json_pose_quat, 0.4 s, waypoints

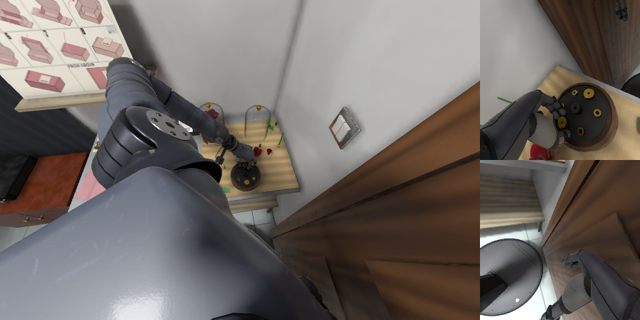R 153 -164 808, -43 0 -90, 89 15 -43, 96, tips 15 -12 123, 21 106 124, 4 106 125, -13 107 122, -28 104 102. L 338 317 858, 0 0 -100, -66 75 1, 28, tips 15 -25 125, 24 -68 126, 6 -68 125, -10 -40 66, -21 -39 60. Base. Head 51 60. Camera 92 52 1538, 31 38 -87, 77 -63 0
{"right": {"position": [0.153, -0.164, 0.808], "rotation": [0.168, -0.637, -0.738, 0.143], "gripper": 0.096, "thumb": [0.015, -0.012, 0.123], "index": [0.021, 0.106, 0.124], "middle": [0.004, 0.106, 0.125], "ring": [-0.013, 0.107, 0.122], "little": [-0.028, 0.104, 0.102]}, "left": {"position": [0.338, 0.317, 0.858], "rotation": [0.001, 0.356, -0.935, -0.002], "gripper": 0.028, "thumb": [0.015, -0.025, 0.125], "index": [0.024, -0.068, 0.126], "middle": [0.006, -0.068, 0.125], "ring": [-0.010, -0.040, 0.066], "little": [-0.021, -0.039, 0.060]}, "base": [0.000, 0.000, 0.000], "head": [0.885, 1.051]}

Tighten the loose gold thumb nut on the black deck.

{"left": {"position": [0.337, 0.317, 0.858], "rotation": [0.002, 0.458, -0.889, -0.002], "ring": [-0.010, -0.040, 0.065]}, "head": [0.883, 1.050]}
